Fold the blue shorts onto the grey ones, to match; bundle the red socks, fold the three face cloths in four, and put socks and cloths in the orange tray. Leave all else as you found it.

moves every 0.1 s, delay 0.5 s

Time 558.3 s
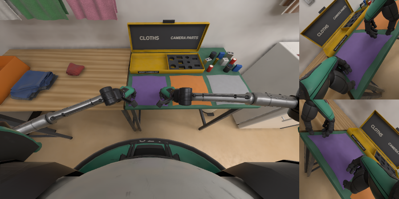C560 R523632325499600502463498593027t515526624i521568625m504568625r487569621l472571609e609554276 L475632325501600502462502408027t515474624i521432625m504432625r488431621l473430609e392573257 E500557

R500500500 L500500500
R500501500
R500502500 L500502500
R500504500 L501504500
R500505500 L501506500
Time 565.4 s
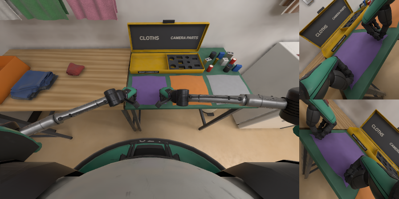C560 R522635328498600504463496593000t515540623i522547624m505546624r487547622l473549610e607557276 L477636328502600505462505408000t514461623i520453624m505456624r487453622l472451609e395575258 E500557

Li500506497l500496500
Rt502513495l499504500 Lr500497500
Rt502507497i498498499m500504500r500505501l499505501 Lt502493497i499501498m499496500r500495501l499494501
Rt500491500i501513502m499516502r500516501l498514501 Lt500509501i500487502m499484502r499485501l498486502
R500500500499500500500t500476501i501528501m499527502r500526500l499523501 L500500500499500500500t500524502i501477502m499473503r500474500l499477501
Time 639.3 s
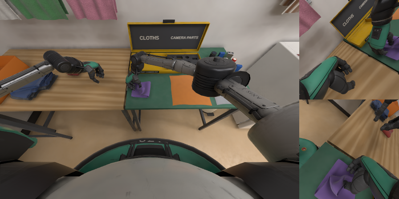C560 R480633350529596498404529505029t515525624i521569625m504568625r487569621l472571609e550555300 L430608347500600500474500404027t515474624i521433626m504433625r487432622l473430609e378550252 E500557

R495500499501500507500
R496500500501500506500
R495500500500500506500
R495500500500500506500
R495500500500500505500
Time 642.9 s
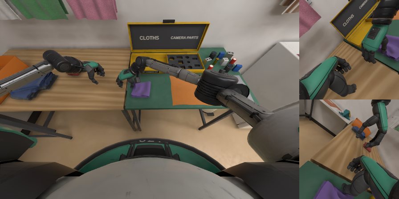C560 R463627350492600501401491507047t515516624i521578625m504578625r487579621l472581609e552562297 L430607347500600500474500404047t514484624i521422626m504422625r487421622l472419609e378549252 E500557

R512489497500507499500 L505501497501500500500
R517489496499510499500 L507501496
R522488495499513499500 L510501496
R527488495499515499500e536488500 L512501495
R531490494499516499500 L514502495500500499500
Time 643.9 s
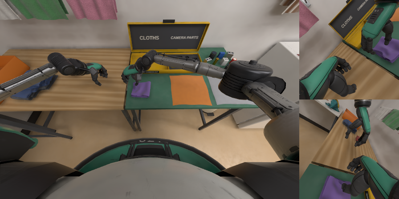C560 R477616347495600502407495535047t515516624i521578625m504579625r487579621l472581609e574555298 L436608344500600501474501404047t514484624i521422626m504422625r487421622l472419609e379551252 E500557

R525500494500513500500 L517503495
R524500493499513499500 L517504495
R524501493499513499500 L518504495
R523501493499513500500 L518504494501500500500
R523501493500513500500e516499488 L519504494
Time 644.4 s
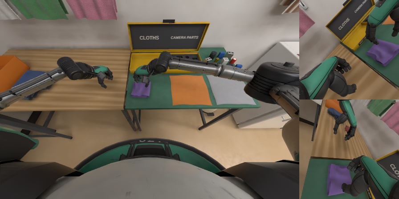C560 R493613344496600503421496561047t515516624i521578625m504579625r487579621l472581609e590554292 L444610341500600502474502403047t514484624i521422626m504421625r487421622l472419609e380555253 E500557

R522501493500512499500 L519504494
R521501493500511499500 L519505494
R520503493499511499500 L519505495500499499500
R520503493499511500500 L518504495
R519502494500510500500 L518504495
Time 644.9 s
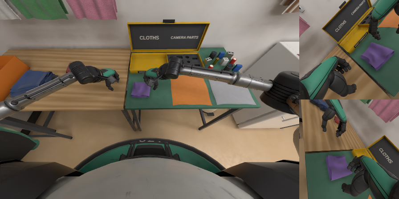C560 R505614340497600503438496579047t515516624i521578625m504579625r487579621l472581609e599555285 L453612338500600503474503403047t514484624i521422626m504421625r487421622l472419609e384560256 E500557

R518503494500509500500 L518504495
R517503494500509499500 L517504495
R516504494500509499500 L516504496
R514504495500508500500 L516504496
R514504495500507500500 L515504496
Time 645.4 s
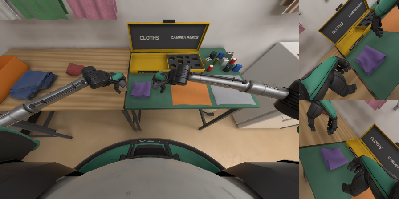C560 R516615336498600503455496589047t515516624i521578625m504579625r487579621l472581609e606555279 L463615336501600503475503403047t514484624i521422626m504421625r487421622l472419609e388566258 E500557

R512503495500506500500 L513503497
R507501497 L508501498500499500500
R502500499
hold
hold
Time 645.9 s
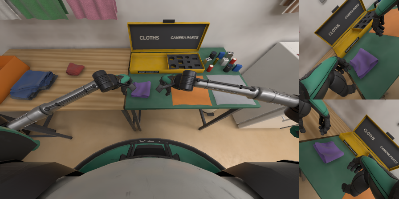C560 R524617333498600503469496595047t515516624i521578625m504579625r487579621l472581609e610556273 L472617333501600503475503403047t514484624i521422626m504421625r487421622l472419609e393572260 E500557

B500498500
B500491500
B500481500
B500472500
B500464500
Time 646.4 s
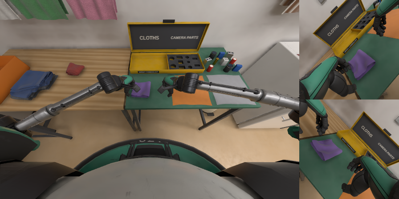C560 R526617333499600503472496596047t515516624i521578625m504579625r487579621l472581609e611555272 L474617333501600503476503403047t514484624i521422626m504421625r487421622l472419609e395573261 E500557

B501456500
R501500500500501500500 B501450500
B500445500
B500443500
B501442500
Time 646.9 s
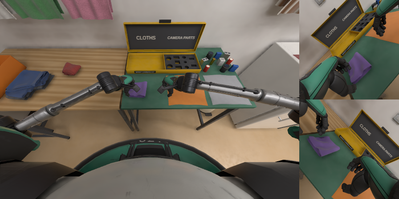C560 R526617333499600503472496596047t515516624i521578625m504579625r487579621l472581609e611555272 L474617333501600503476503403047t514484624i521422626m504421625r487421622l472419609e395573261 E500557

B501443500
B500446500
B500451500
B500457500
B500464500
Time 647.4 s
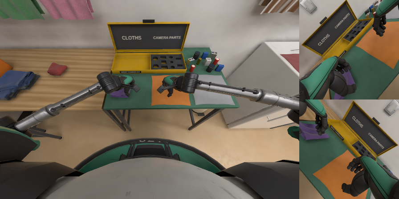C560 R526617333499600503473496596047t515516624i521578625m504579625r487579621l472581609e611556273 L474617333501600503476503403047t514484624i521422626m504421625r487421622l472419609e395573261 E500557

B500473500
B500483500
hold
hold
hold
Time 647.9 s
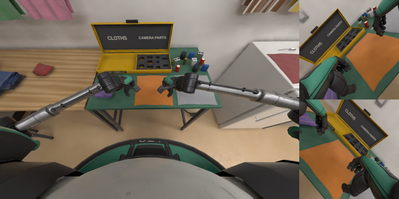C560 R526617333498600503473496596047t515516624i521578625m504579625r487579621l472581609e610556272 L473617333501600503476503403047t514484624i521422626m504421625r487421622l472419609e394573261 E500557

hold
hold
hold
hold
hold
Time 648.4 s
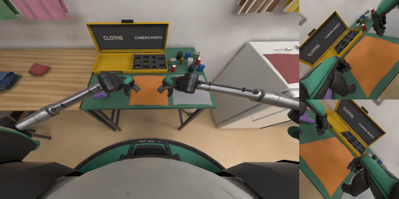C560 R526617333499600503473497596047t515516624i521578625m504579625r487579621l472581609e611556272 L474617333501600503476503403047t514484624i521422626m504421625r487421622l472419609e396573261 E500557

R499504498 L500504498
R499509495 L502509495
R499513493500501500500 L503513493
R499514493 L503515492
R499517492499501500500 L503517492
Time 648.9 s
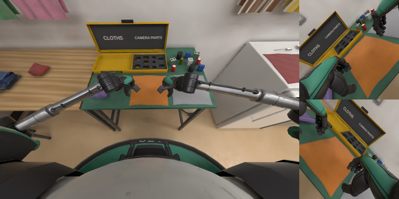C560 R526617333499600503473496596047t515516624i521578625m504579625r487579621l472581609e611556272 L474617333501600503476503403047t514484624i521422626m504421625r487421622l472419609e395573261 E500557

R499517492 L503518492
R499517492500501500500 L503517492
R499515493500502500500 L503516492
R499513493 L503514493
R499511495 L502511494
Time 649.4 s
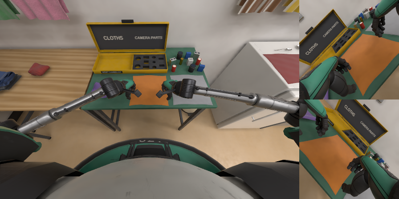C560 R526624330499600503474497597047t515516624i521578625m504579625r487579621l472581609e610559271 L475624330501600503476503403047t514484624i521422626m504421625r487421622l472419609e396575258 E500557

R499507497 L501506496
R500502499
hold
hold
hold
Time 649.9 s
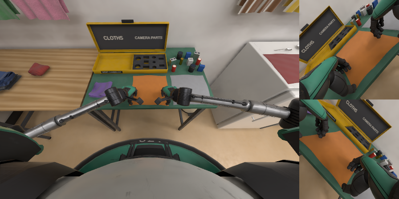C560 R525632326499600502476497597047t515516624i521578625m504579625r487579621l472581609e609563270 L476632326501600503476503403047t514484624i521422626m504421625r487421622l472419609e397578255 E500557

hold
hold
R501500500
hold
L500500500
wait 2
R500500500 L500501500
R500502500 L500503500
R500504500500500499500 L500504500
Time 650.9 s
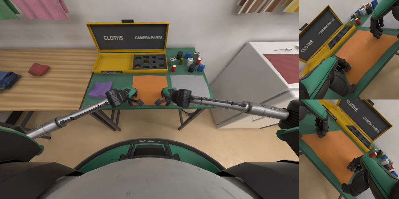C560 R525633326499600502476497597047t515516624i521578625m504579625r487579621l472581609e609563269 L477633326501600503476503403047t514484624i521422626m504421625r487421622l472419609e397578255 E500557

R500505499 L501505500
R500505499 L501505500500501500500
R500505500 L500505500
R500505500 L500504500
R500505500 L500504500
R500504499 L500505500
R500500500 L500500500t501500500
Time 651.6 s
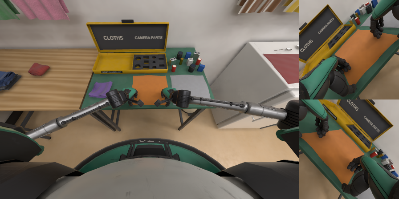C560 R525634326500600502476498597047t515516624i521578625m504579625r487579621l472581609e608564269 L477635326501600503476503403047t514484624i521422626m504421625r487421622l472419609e398579255 E500557

R500500500t500499501
hold
Rm500499501
hold
hold
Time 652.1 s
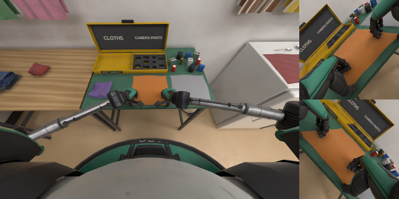C560 R525636326500600503476497597047t515516624i521578625m504579625r487579621l472581609e608564270 L477636326501600502475503403048t514484624i521422626m504421625r487421622l472419609e398579255 E500557

Rt500499500
R501502499 L500502500
Rm500500499 L500503500
R500503500 L500504500
R500503500
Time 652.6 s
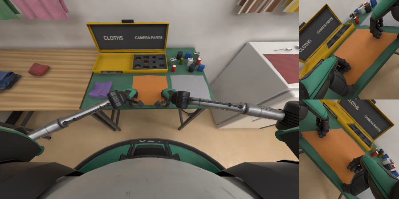C560 R525636326500600503476497597047t515516625i521578625m504578626r487579621l472581609e608564269 L477636326501600503475503403048t515485624i521422626m504421625r487421622l472419609e398579255 E500557

L500504500500500501500t501500501
Rt500498500
R501504500
hold
Rt500498500
hold
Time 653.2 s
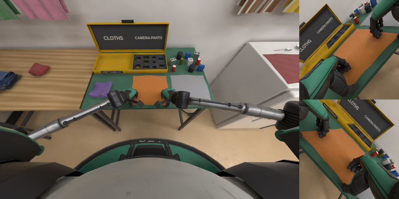C560 R525636326500600502476498597047t515516624i521578625m504578625r487579621l472581609e608564270 L477636326501600502475502403048t515485624i521422626m504422625r487421622l472419609e398579256 E500557

Rm500500501
hold
Rt500503500i500496500m500496500r500496500l500495500 Lt501495500i500505500m500504500r500505500l500503500
Rt500504500i500495500m500495500r500495500l500494500 L500504500500500500500t500495500m500505500l500504500
R501503500t500505500i500495500r500495500 Li500506500m500505500r500505500
R500503502i500495500m500495500r500495500l500494500 L500503502500500500500t500495500i500506500m500505500r500505500l500504500
R500503504i500495500m500495500r500495500l500495500 L500503504m500505500r500505500l500504500
R500503504t500505500i500495500m500495500r500495500l500494500 L500503505t500493499i500507499m500505500r500505500l500504500
R500503504500501500500t500506500i500495500m500495500r500495500l500495500 L500503504i500507499m500505500r500505500l500504500
R501503504i500494500m500495500r500495500l501495500 L500503505t500492499i500507499m500505500r500505500l500505500
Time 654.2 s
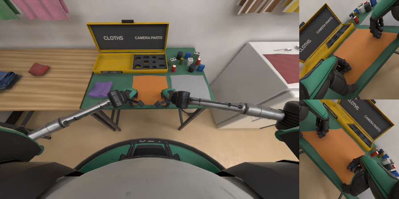C560 R525636326500600502476498597044t515516624i521574625m504576625r487575621l472576609e608564270 L477636326500600501475501403044t515484625i521425626m504425625r487425622l472422609e398579256 E500557

R501503505t500507500i500494500m500495500r500495500l501495500 L499503505i500505500m500505500r500505500
R501503505t500507500i500494500m500495500r500495500l500495500 L499504505i500505500m500505500r500505500l500505500
R501503504t500508500i500494500m500495500r500495500l500495500 L499504505t500493500i500505500m500505500r500505500l500505500
R501504505t500509500i500493500m500495500r500495500l500495500 L499504505i500505500m500505500r500505500l500506500
R501504505t500509499i500492499m500495500r500495500l500495500 L499504505t501492500i500505500m500505500r500505500l500506500
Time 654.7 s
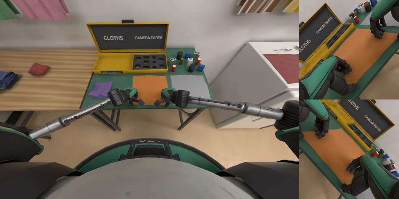C560 R525636327500600502477498597039t515516625i521569626m504570625r487568621l472568609e607565270 L477636328500600501475501403034t514481625i521431625m504432625r487433622l472428609e399580257 E500557

R501504505499500499500t500511499i500492499m500495500r500495500l500495500 L499504506t500489499i500506500m500505500r500506500l500506500
R501503505t500511499i500492499m500495500r500495500l500495500 L499504507i500506500m500505500r500506500l500506500
R501503504t500508500i500493500m500495500r500495500l500495500 L499504507t500487499i500506500m500505500r500506500l500506500
R501504504t500506500i500493499m500495500r500495500l500495500 L499504506i500506500m500505500r500506500l500506500
R502504504t500506500i500493499m500495500r500495500l500495500 L499503505t500487499i500506500m500505500r500506500l501506500
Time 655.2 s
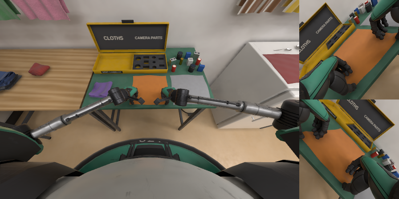C560 R525636329499600502477498597029t515518625i521561626m504563625r487560622l473560609e607565271 L478636330501600501475501403028t515482625i521438626m504440625r487440622l472436610e400580258 E500557

R502504504t500506500i500493498m500495500r500495500l500495500 L499503505500500500500t500486499i500506499m500505500l501506500
R502503504t500507500m500495500r500495500 Lt500487499i500506499m500505500l501505499
R501504504t500509499m500495500 L500504503t500487499
R501504504t500509498i499499500m500499500 Lt500488499
R502503503t501521494i498492497m500497498 Lt501487499r500501500
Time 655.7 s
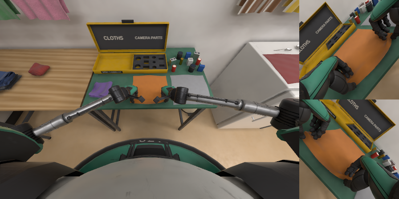C560 R525636331500600502476498597007t515531625i522552626m504555625r487552622l472553609e606565272 L478636331500600501475501403017t515479626i521447626m504448625r487449622l472445610e401580259 E500557

Rt503531488i498486494m501494496
Rt503535485i498483492m501493496 L499505502t502481495i499505498m500504498
Lt503470490i498510496m500506497
R501503503t504531486 Lt505461483i498514493m501509495
L499504502t505463484i498514493
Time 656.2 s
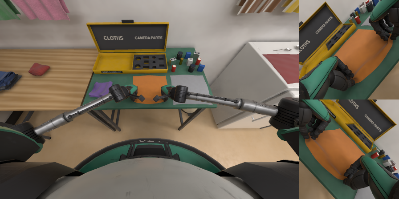C560 R524636332500600501476499597003t515531626i522550626m504549626r487547622l472549609e605565273 L478636332501600501475501403003t514471626i522453625m504452626r487452622l473451609e401580260 E500557

hold
hold
hold
L499504501
hold
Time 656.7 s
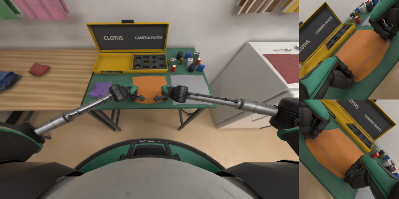C560 R525636332500600501476499597000t515537625i520549625m505548624r487547622l472549609e605565273 L478636332501600501475501403000t514467626i520454624m505453625r487453622l473451609e401580260 E500557

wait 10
R501500499 L499501499500499501500
R501497497499500500500 L499498497
R501494495 L500495495
R500492493 L500493492
R500493491 L500494490
R500495489 L500495489499500500500
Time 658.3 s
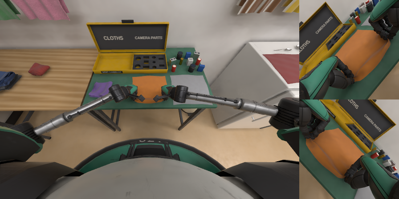C560 R525636332500600501477499597000t515537625i520548625m505547624r487547622l472549609e606565273 L478636332501600501475501403000t514466626i521454624m507453625r487453622l473451609e401580259 E500557

R500496488 L500496488
R500496487 L501496487
R500497485499500500500 L500497485
R500498484 L500498484
R500498484 L500498485
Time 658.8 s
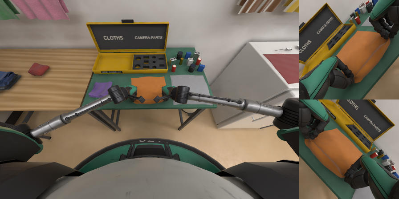C560 R525633328500600501477499597000t515537625i520549625m505548624r487547622l472549609e608564271 L477633328500600501476501403000t514466626i521453624m508453626r487453622l473451609e399579257 E500557

R500498485 L501499486
R500500487 L501499487
R500500489 L500500488
R500500493 L500500493
hold
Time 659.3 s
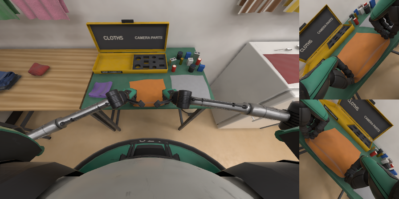C560 R525631321500600500477500597000t515537625i520549625m505548624r487547622l472549609e610563267 L477632321500600500476500403000t515466626i521453624m508453626r487453622l473451609e397579253 E500557

hold
hold
hold
hold
hold
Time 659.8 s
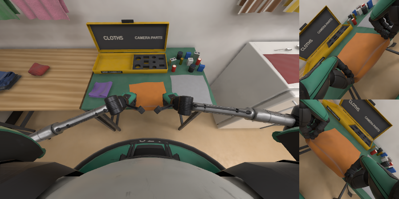C560 R525631315500600500477500597000t515538624i520549625m505548624r487547622l472549609e611564266 L478631315500600500476500403000t515466626i521453624m508453626r487453622l473451609e395578251 E500557

hold
hold
hold
hold
hold
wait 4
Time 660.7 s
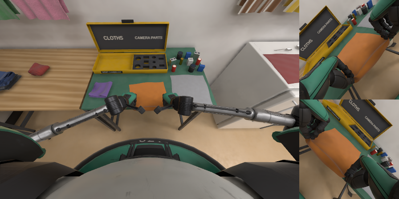C560 R525631315500600500477500597000t515538624i520549625m505549624r487547622l472549609e611564266 L478631315500600500476500403000t515466626i521453624m508453626r487453622l473451609e395578251 E500557

hold
hold
hold
Rt504528487
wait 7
R500495502499499500500 L499497501499500500500
R499491504498499500500 L499493503498499500500
R499489505498499500500 L499491504498499500500
R499489506497500500500e500492508 L500491505497500500500
R500488507497500500500 L500491506497500500500
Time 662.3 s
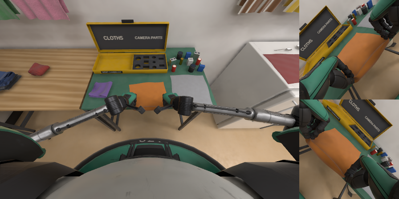C560 R525631315500600500477500597000t515539624i520549625m505549625r487547622l472549609e611564266 L478631315500600500476500403000t515466626i521453624m508453626r487453622l473451609e395578251 E500557

R499488508496499500500 L499491507496499500500
R499489508496499500500 L499492507496499500500
R499490510496499500500 L499492508496499500500
R499490512495499500500 L499492510495499500500
R499490513494499500500 L499493511494499500500
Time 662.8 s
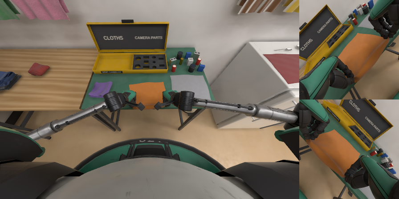C560 R525626318500600496476504597000t515539624i520549625m505549625r487547622l472549609e611561269 L477628317500600496476496403000t514466626i521453624m508453626r487453622l473451609e396578254 E500557

R498490515494499500500 L499493512494499500500
R498491516494499500500 L499493512494499500500
R498492517493499500500 L498493513494499500500
R498492518493498501500 L498494514493498501500e507496516
R498494519493498501500 L498495514493498501500
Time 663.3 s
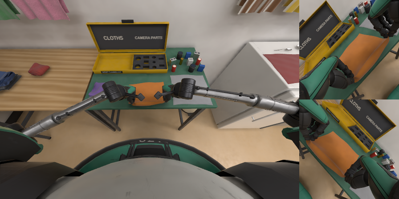C560 R524621323500599488474512596000t515539624i520549625m505549625r487547622l472549609e609558273 L477624321500599488478488403000t514466626i521453624m508453626r487453622l473451609e398577259 E500557

R498495519493499501500 L499496514493499500500
R498498518493499500500 L499499514493499500500
R498500517493499500500 L498500515493498500500m497508495
R498503518493499501500 L498502514493498501500
R498504519493499501500 L498503514493499501500
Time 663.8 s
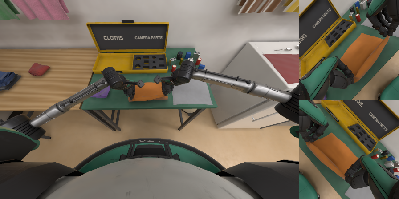C560 R523617331500597476471523593000t514539624i520549625m505549625r487547622l472549609e605556279 L476620327500597476480476405000t515466626i521453624m508453626r487453622l473451609e402576267 E500557

R498507518493499500500 L498505514493499501500
R498508517493499500500 L499506514493499500500
R498509516494499500500 L499507512493499500500
R498509515494499501500 L498507512494499501500
R499509513494499501500 L498507511494499501500
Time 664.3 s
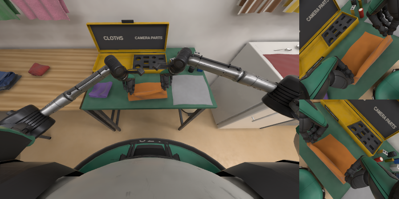C560 R522617340500593463469535588000t514539624i520550625m505549625r487547622l472549609e597557286 L475620334500593463483464408000t514465626i521453625m502454625r487453622l473451609e408576274 E500557

R499509512495499500500 L499507510495499500500
R499510511496499500500 L499507508495499500500
R499510509496500500500 L499507507495499501500
R499511508496500500500 L499508506496499501500
R499511508496499500500 L499509505496499500500
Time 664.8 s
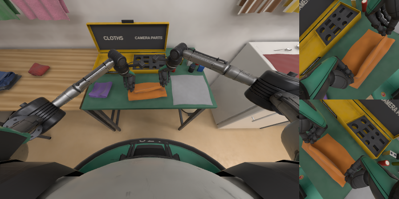C560 R521621348500587451467546582000t514539624i520550625m505549625r487547622l472549609e587558291 L475624341500587451485452414000t514465626i521453625m502454625r487453622l473451609e415575280 E500557

R499511507496499500500 L499509505497500500500
R500511505497500500500 L499508505497500501500
R500510504498500500500 L499508504497499501500
R500509503498500500500 L500507503498499500500
R500505502 L500504501499500500500
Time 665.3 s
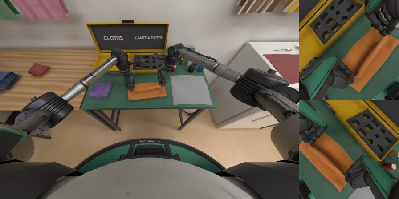C560 R520627353500582443466553577000t514539624i520550625m505549625r487547622l472549609e577559295 L474628345500582443486444418000t514465626i521453625m502454625r487453622l473451609e420574284 E500557

hold
R500500500
hold
hold
hold
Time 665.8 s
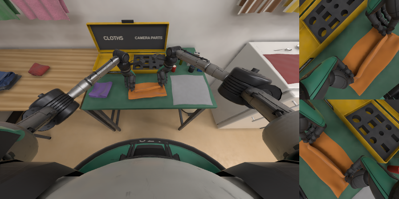C560 R520632355500579439465558574000t514539624i520550625m505549625r487547622l472549609e570560296 L474632347500579439487439422000t514465626i521453625m502454625r487453622l473451609e424574286 E500557

hold
R500500502 L500500502
R500499503 L499500504
R499499504 L499499505
R499500504 L499499504
L500500502
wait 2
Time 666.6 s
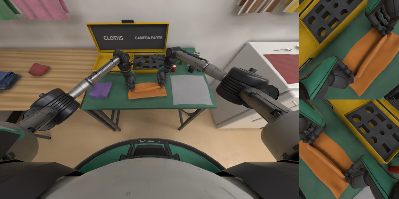C560 R520632356500579439465558574000t514539624i520550625m505549625r487547622l472549609e569560297 L474632347500579439487439422000t514465626i521453625m502454625r487453622l473451609e425574286 E500557

hold
R500500500502500501500t504524489i499486493m500495497r500502500l500502500 L500500500502500500500t504470487i498513494m502505497r500498500l499498501
R500501500505500501500t502510495i500498498m499504499r500508500l499508501e513500498 L500501499505501500500t503485494i500500499m501496499r500492500l498491501
R501502500508500500500t501493499i500512500m499513500r499518500l499518501 L499502499508502499500t501503498i500486501m500484501r500482500l498484501
R500502500509500500500t500487501i500516500m500513500r500515500l500520500 L500502499509502499500t501511499i498481500m501485500r499481500l500482500
